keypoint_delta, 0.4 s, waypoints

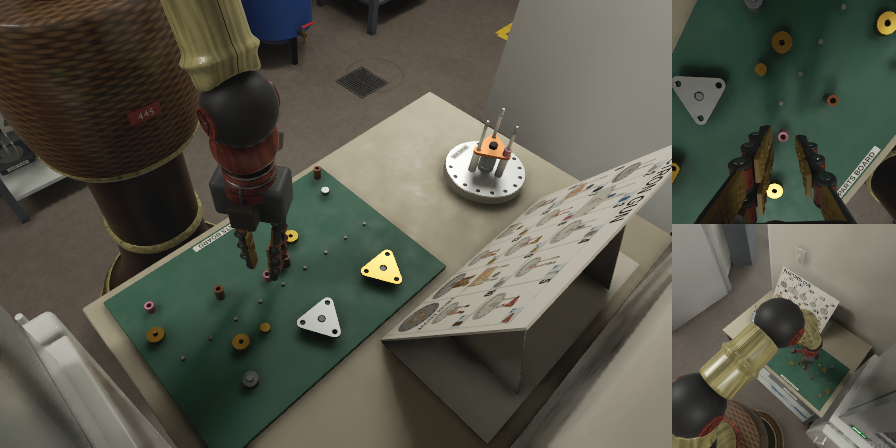R -93 601 416, 0 100 1, -98 0 20, 26. Base. Camera 666, 2 78 63, 100 -2 0

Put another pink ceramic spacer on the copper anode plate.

R501529501 B500500500
